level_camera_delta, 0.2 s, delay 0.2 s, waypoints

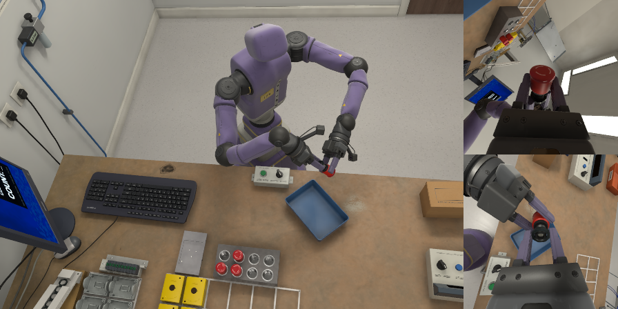R 120 1165 619, 68 70 -21, 18 -43 -88, 29. L 147 1194 611, -44 18 -88, 58 -69 -43, 32. Camera 1421, -12 86 50, 99 14 0

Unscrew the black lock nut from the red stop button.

R499499499428426521471 L501500500500501501468
